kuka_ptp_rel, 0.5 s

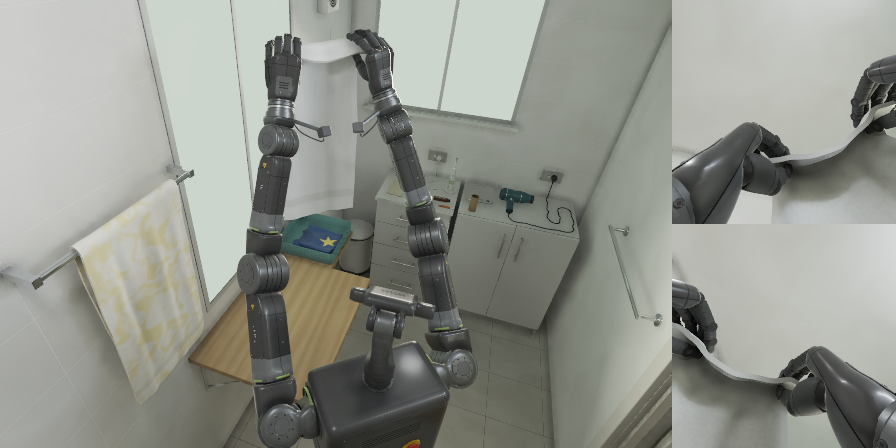R joints 133 6 -41 33 25 -4 27, 483 -100 1145, 86 32 40, -42 -1 91, 0, tips 17 47 122, 21 60 126, 4 57 125, -13 52 122, -28 55 109. L joints 133 -3 -29 29 -5 -7 40, 480 46 1145, 87 -27 41, 42 1 -91, 0, tips 16 -45 122, 22 -57 125, 4 -55 124, -12 -52 122, -28 -54 109. Torso joints 390. Base. Camera -481 292 1356, 76 -29 -58, -34 -94 3

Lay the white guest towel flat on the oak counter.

R: PTP_REL {A1 -0.01, A2 0.00, A3 0.12, A4 0.14, A5 -0.09, A6 -0.13, A7 -0.02}
L: PTP_REL {A1 -0.03, A2 0.10, A3 -0.12, A4 0.25, A5 0.13, A6 -0.16, A7 0.00}
L: SET_thumb({thumb_x 0.2, thumb_y -0.9, thumb_z 0.2})
L: SET_index({index_x 0.2, index_y 1.1, index_z 0.2})
L: SET_little({little_x 0.0, little_y 1.0, little_z 0.0})
SET_base({forward 12.6, left 14.2, turn_left -13.88})
